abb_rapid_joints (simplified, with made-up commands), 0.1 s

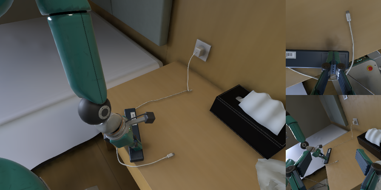R joints 31 50 71 61 91 74, 577 -259 845, 23 97 -8, 88 -24 -41, 96. L joints 1 55 130 18 -29 131, 452 123 562, 38 -16 -91, -43 -90 -2, 0. Torso joints 375. Camera 316 -91 1058, 41 57 -71, 82 -57 2
T_ROB_R: MoveAbsJ [31.1,50.4,70.8,61.3,90.8,74.4], v10, fine, tool0;
T_ROB_R: g_MoveTo 96.0;
T_ROB_L: MoveAbsJ [1.3,55.2,129.9,18.4,-29.0,131.3], v10, fine, tool0;
T_ROB_L: g_MoveTo 0.0;
Set_torso [375.0];

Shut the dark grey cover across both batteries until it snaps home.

T_ROB_R: MoveAbsJ [31.0,50.1,71.1,61.3,90.8,74.5], v20, fine, tool0;
T_ROB_L: MoveAbsJ [0.7,53.0,131.1,19.6,-27.7,130.7], v100, fine, tool0;
T_ROB_L: g_MoveTo 40.0;
Set_torso [373.9];
